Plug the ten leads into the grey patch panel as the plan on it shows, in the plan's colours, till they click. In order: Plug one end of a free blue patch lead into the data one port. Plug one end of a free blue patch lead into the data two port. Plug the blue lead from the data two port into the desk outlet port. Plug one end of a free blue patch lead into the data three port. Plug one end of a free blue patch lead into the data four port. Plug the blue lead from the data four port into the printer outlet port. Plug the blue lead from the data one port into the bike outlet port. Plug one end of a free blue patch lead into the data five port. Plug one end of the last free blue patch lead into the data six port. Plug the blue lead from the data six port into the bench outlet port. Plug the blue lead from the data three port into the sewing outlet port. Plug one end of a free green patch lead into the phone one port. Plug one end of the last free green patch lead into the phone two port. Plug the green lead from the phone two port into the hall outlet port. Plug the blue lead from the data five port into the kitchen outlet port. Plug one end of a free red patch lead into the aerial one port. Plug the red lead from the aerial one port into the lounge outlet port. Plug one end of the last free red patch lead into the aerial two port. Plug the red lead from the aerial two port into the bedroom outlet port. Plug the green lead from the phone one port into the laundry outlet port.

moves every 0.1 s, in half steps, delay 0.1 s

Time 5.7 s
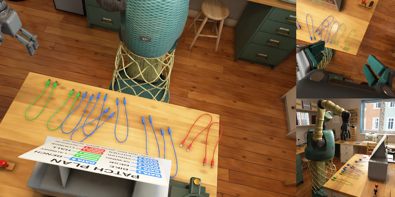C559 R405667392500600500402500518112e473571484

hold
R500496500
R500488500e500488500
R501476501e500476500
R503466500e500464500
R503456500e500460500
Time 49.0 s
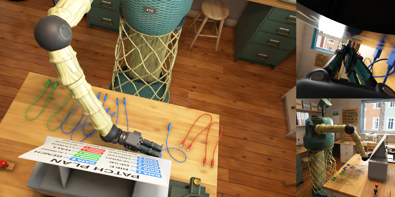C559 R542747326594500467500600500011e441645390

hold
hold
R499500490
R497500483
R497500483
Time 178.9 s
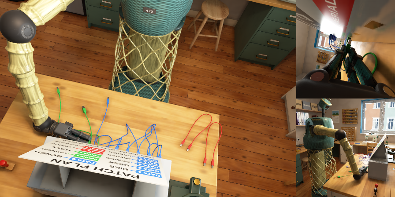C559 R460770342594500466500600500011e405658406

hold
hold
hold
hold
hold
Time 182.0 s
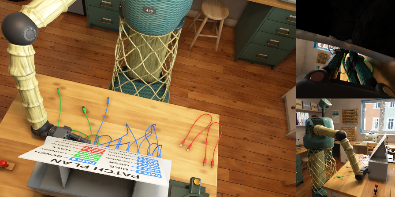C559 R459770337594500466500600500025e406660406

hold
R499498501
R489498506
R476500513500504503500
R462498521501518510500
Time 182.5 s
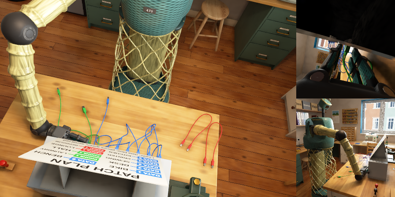C559 R457770338594500466500600500030e406659406

R453490526504532518500
R456474527505538523500e439412546
R467460524510542524500e443398550
R477452531514548526500
R486456539518552527500
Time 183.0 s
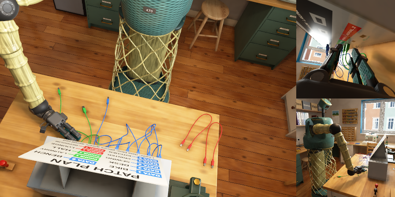C559 R447764344576519438483598509030e393642415

R488466545518550524500e456420558
R491482548518546521500e471444542
R490490547521544519500
R488496548524546519500
R488496548524548516500
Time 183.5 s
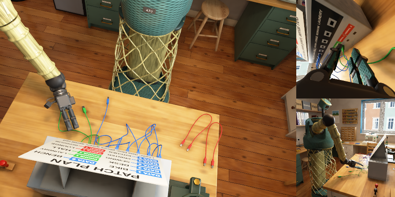C559 R443758357536544418474589537030e385621428

R487498549527550513500
R484500549530552513500e585442450
R481502549531554512500e592442448
R480502551531556509514e592446454
R480502554532556505500e589448463
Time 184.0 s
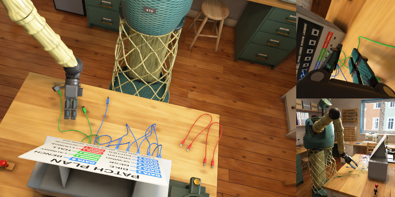C559 R438758373489570429494571570031e406604417

R480502554534556500500
R480500551534556497500
R478500552533558496500
R476500552531556492500
R473502552530556488500
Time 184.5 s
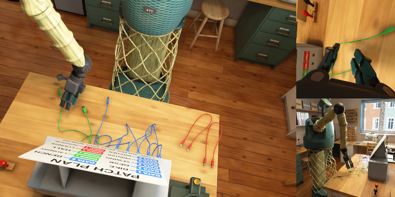C559 R433758387466586462531549582044e420593413

R470502552530558485500
R467502549527554485500
R469502539521548485500
R469502534517542483500e524486499
R463504528514540483500e473496515
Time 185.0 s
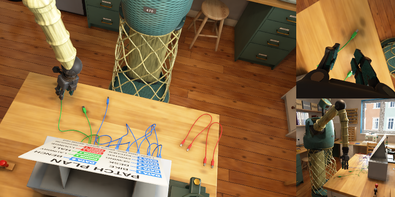C559 R426759401471596499572523565044e431585413

R455510525514540483500e422510532
R453520521513538482500e385526546
R465530515510536482500e374544551
R479536510507528485500e389552544
R493532504504516490500e439542518
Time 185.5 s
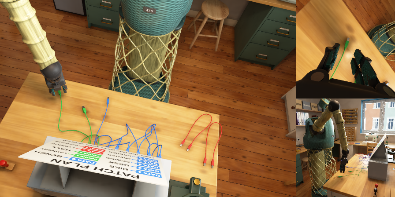C559 R416765407492598517593501536044e405592424

R500522500e482526498
R503510500e500512494
R501502499e503504497
Re501500499
hold
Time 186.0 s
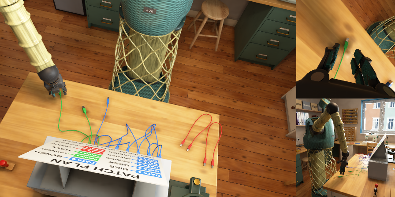C559 R416768407494598518594499533044e402595424

hold
hold
hold
R503500500
hold
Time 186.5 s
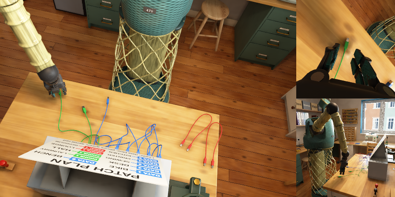C559 R415768407494598518594499533044e402595424

hold
hold
R500502500500500500480
R497520506500496500500
R494540508500490500500
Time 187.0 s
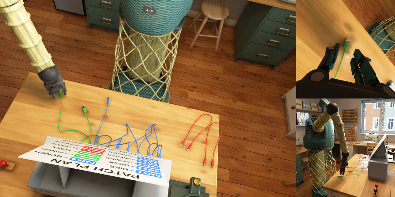C559 R416769407494598518594499534034e402596424

R496546507
R500540503
R501530501
R501520501
R500510500
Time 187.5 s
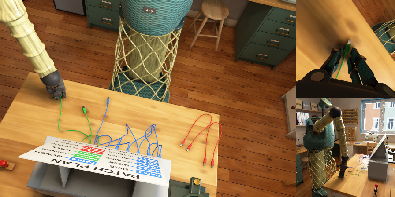C559 R415779409493598518593499538024e404604417

hold
hold
R500506500501500501490
R500506500501500501490
R500506500501500499490
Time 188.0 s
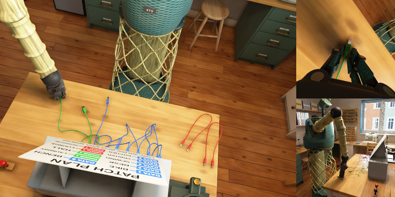C559 R415779408493598517593500538016e406604416

R501504501501500499486
hold
hold
R501496501
R501484501
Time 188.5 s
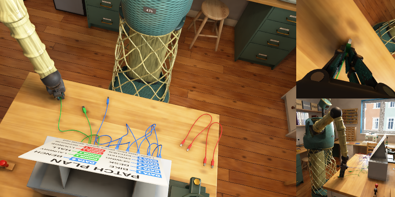C559 R415779408493598517593500537011e405605416

R504464493499492504500
R511444477496482510500
R520434461491470517500e608432470
R526442452487460521500e619442464
R526452449486458523500e605456473
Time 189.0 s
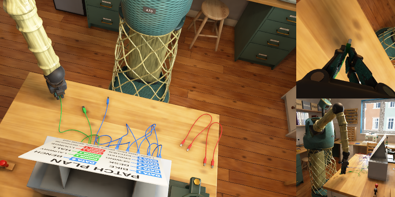C559 R417767402482598511585510552011e417594414

R522462451484458521500e568470486
R520470455483460517500
R523470452480458517500
R527468448477452517500
R533466442472448517500
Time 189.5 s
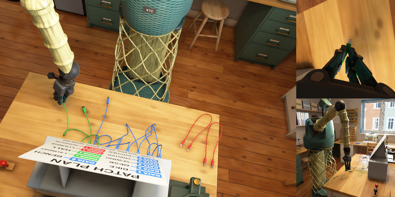C559 R424758389465593485555533577011e430586412

R536468442467446512500
R537470444467446510500
R537474444465446507500
R540478447465444504500
R543482449465444501500
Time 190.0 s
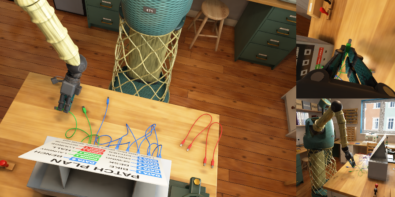C559 R434750374474579444509560579011e416589418

R544484451466446497500
R548486452465444493500
R548490455466444488500
R553492457468444487500e399578552
R553494462470444484500e408586552
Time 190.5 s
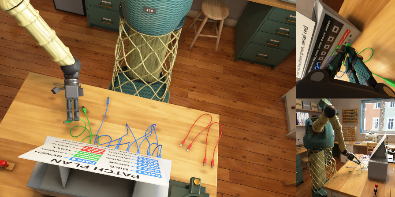C559 R447746361513557419478581554011e394602427

R553496468473448481500e419588549
R551498472476452481500
R551498478479454481500e457580522
R551498481480456480500e502548482
R558500482482454479500e536530448
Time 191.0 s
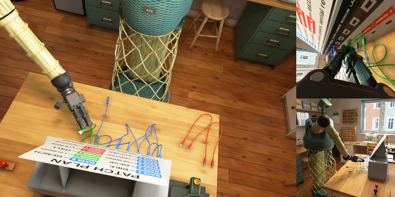C559 R463744352560531426476595520011e378625434

R574500484483450474500e550538434
R575502485486450474500
R568504484489454474500
R554506472492462477500
R536512459496470482500
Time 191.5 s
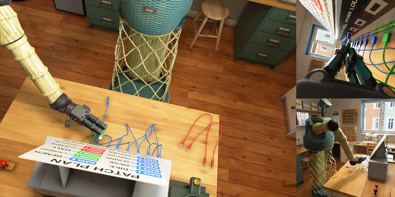C559 R480745348589508454492600503011e390633419

R519512456497480489500
R509508466499490493500
R503504477
R501502490
hold
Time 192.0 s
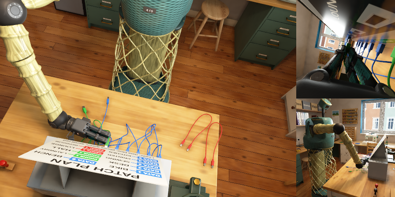C559 R484747339594500467500600501011e401642409

R500498500499502501500
hold
hold
hold
hold
R501502501
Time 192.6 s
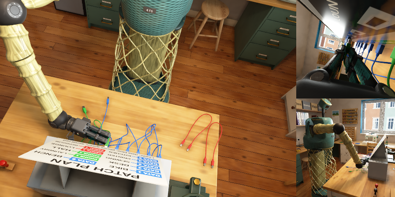C559 R484747339594500466500600500011e401641409

hold
hold
R500498500
hold
hold
R499500496
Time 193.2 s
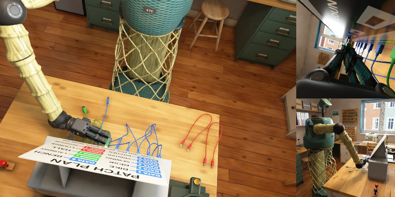C559 R484747339594500466500600500011e401642409

R497500489e500504500
R497500486e500504500
R497500486e500504500
R499498487
R499500490
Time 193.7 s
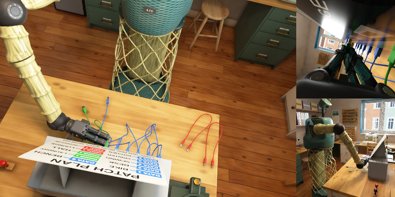C559 R483747336594500466500600500011e401642409

R499498493
hold
hold
R499500490
R497500483
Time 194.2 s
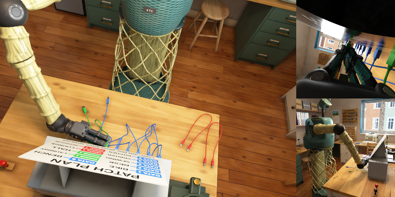C559 R483747335594500466500600500011e402643408

R497500480
R497500480
hold
hold
R499500493
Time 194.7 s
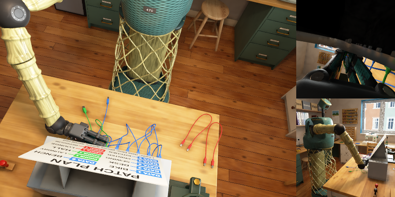C559 R482747333595500467500600500011e403644408

R500500500
R501500501
hold
hold
R500500500500500500519
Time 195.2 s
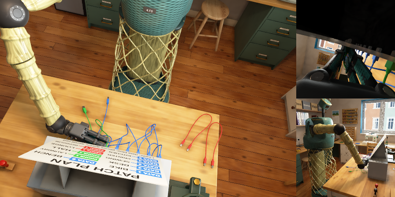C559 R482747333594500466500600500011e403643408

hold
hold
hold
R496498504
R484498510
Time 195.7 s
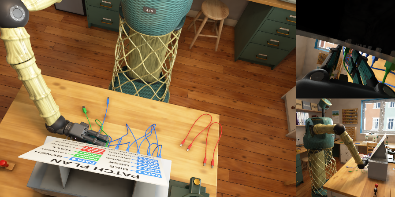C559 R482747333594500466500600500030e403643408

R474500517501510504500
R467500521503526511500
R464498527504540518500e436460555
R467500535508550523500e424462569
R476500538511550523500e426474570
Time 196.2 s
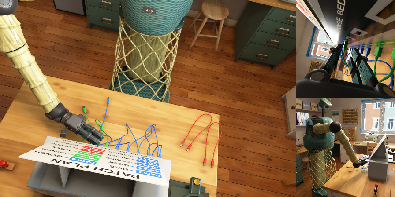C559 R473748340580512442489599505030e389636420

R487500535513544521500e434490565
R493500532513540518500e457488545
R497502531514538514500e490478515
R500500528514540514500e521468487
R501500527514540514500e540458469
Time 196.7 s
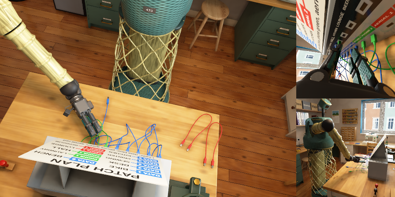C559 R471748348553530421479595522030e381633429

R501500530517542514500
R501502530520546514500
R504502530521550513500
R507502533525556512500
R507502533525558509500
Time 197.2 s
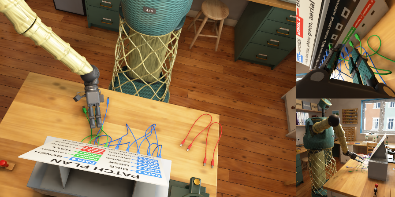C559 R472749358508552415485585550030e398620416

R507504535527558507500
R505506537527556504500
R504504535527558502514
R504506535527558499500
R507508535527558496500
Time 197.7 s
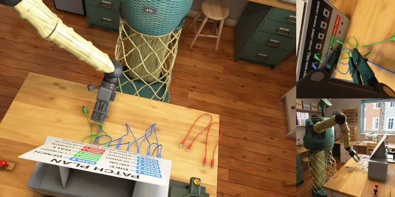C559 R473750369468571438516569571043e413617406

R507508535527558493500
R505508534526558489500
R505510534523558486500
R505512537521558485500
R505514537520558483500
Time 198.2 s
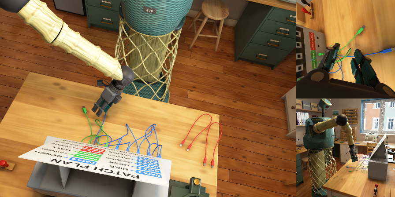C559 R475753378455585474555550567044e414621405

R507514535517558480500
R507516535514558477500
R507516535513558476500
R507518538512558475500e433550538
R507520538509558475500
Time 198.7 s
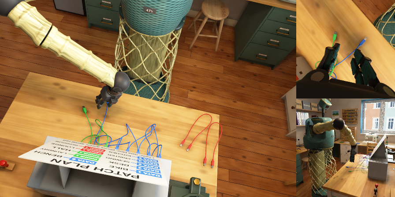C559 R477757389469595509590526534044e403630410

R507524538504554473500
R508526537502552476500
R507530530500548477500
R504532518499538482500
R500530508499524487500
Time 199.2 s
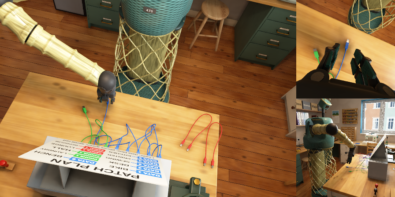C559 R480763399498598520599504490044e386642422

R500526503499512496500
R500518500
hold
hold
hold
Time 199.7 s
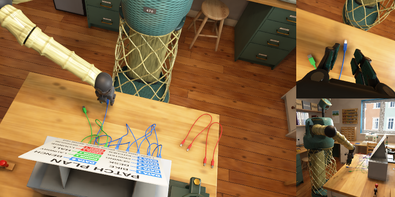C559 R480768400503598519598500482044e383646424

R499510499500490500480
R500522497500478500500
R501526499500474500500
R501526499500476500500
R500530500500486500500e506524492
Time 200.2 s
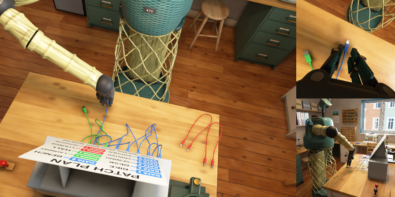C559 R480773400501598519600500496024e385648422

R500536500e506526494
R500532500e506520494
R501520499e503514497
R501510501e501508499
hold
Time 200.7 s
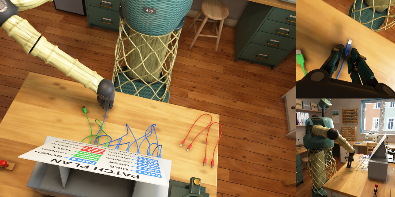C559 R479779399500598519600500500024e387653420

hold
hold
R501502504
R503500506
R503502506
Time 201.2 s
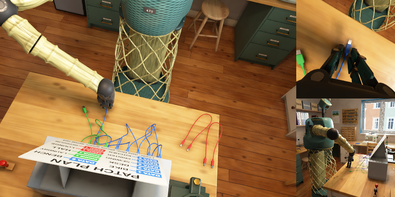C559 R480779400500598519600500500024e387653421

R500504503500500500476
R500506503
hold
hold
R500502500
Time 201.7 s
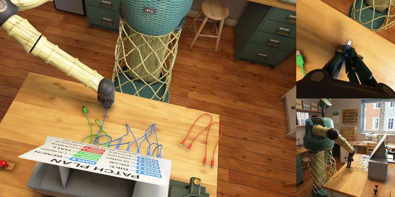C559 R480780400500598518600500500011e387653421

R500490500
R501476499501498501500
R499460493500488506500
R496452484498474513500
R495454474498460521500
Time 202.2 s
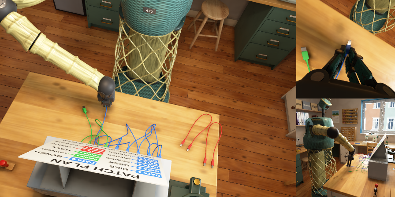C559 R479774399496598518600503507011e387649420

R493460467496450527500
R493464465491446528500e568448452
R493466465487446530500e565454458
R492470466486446528500
R493472465483444525500
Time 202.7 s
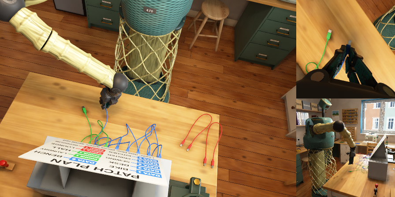C559 R477764390467595502583527549011e402636410

R495474466480444522500
R495476466477444520500
R495476466476444518500
R495476466474444517500
R496478467472444514500
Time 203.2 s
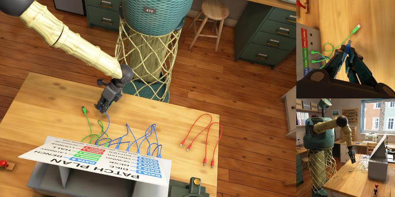C559 R475757381458584465542552574011e414624404

R497480469470444510500
R497478469472444505500e481486515
R496480467472444503500e462492524
R496480467469444500500e450498529
R496482467469444497500e439502538
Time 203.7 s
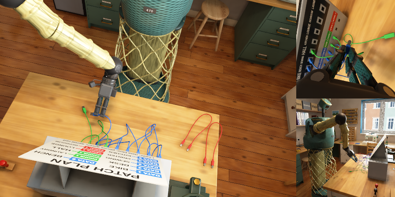C559 R474751372481567428500573568011e412618407

R497482466470444493500e429506548
R499484467470444490500e420514553
R497486469473444487500
R496488470475448486500
R495490472479450484500
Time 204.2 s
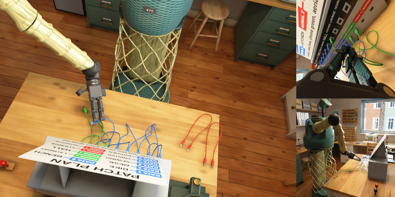C559 R474747363526545415478589540011e395620419

R495492472482452484500
R493492473482456484500e447540546
R492496472483458483500e484522513
R493498473486460483500e521498476
R495498472489460483500e537494461
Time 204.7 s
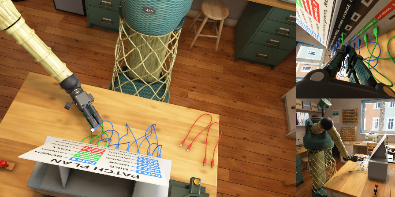C559 R472745354567523429481597513011e382628428

R493498473492460483500e536506462
R493504473492462483500
R496506470492462480500
R502510467495464480500
R506510463496470484500
